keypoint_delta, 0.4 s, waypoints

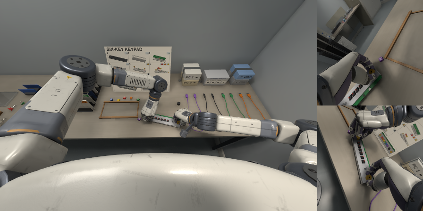R 119 591 249, -1 100 0, -58 -1 81, 11, tips 10 35 124, 24 59 125, 7 61 125, -10 42 57, -22 41 52. L -65 591 295, 0 100 0, 50 0 86, 11, tips 20 -34 124, 24 -60 125, 6 -59 124, -10 -42 57, -22 -42 51. Base. Head 0 58. Camera 628, 0 85 53, 100 0 0

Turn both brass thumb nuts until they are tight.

R500500501494500508510500493t511521492i498491497m499488495r500500500l501500500 L500500500496500489503500510t492478491i498510497m500507497r500500500l500500499 B500500500 E504499
